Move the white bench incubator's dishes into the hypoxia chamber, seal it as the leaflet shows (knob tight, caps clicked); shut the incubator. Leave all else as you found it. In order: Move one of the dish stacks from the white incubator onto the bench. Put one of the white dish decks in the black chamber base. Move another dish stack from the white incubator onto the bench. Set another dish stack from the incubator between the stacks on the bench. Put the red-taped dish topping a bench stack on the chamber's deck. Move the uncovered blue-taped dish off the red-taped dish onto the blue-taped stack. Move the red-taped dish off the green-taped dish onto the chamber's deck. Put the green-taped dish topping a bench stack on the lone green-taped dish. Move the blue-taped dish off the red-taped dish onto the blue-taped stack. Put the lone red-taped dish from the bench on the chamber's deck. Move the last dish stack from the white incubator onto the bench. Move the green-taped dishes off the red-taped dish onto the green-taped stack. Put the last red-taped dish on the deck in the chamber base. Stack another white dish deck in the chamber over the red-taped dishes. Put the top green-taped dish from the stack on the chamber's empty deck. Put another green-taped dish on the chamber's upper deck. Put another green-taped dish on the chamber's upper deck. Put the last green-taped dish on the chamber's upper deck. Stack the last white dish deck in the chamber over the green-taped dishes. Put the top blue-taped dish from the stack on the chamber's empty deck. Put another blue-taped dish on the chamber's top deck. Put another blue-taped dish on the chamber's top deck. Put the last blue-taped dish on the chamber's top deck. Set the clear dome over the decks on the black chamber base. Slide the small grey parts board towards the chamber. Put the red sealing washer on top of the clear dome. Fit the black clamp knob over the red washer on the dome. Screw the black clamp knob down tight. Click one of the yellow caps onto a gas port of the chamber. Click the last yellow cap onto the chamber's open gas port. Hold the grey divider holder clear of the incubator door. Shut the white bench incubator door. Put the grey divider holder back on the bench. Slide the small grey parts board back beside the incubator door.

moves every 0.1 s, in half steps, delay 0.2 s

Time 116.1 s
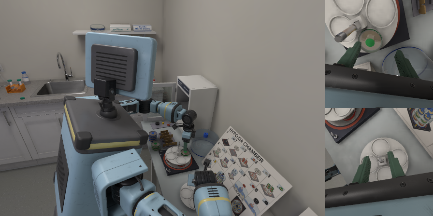C530 R552690396508582557599501485037e540630290 L545692473500600500533500594074e475635506

L409498539498502495500
L404500530497502492500
L401504522496504494500
L400512519498504495500
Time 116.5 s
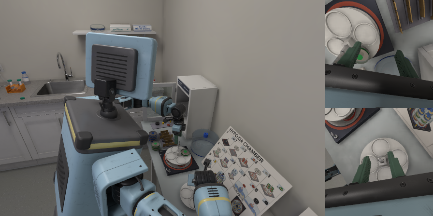C530 R552690396508582557599501485037e540630290 L525690483507600498536500593074e458636522

L403524518498502495500
L408534517495502496500e406510535
L415540515497504496500
L432536512497502496500
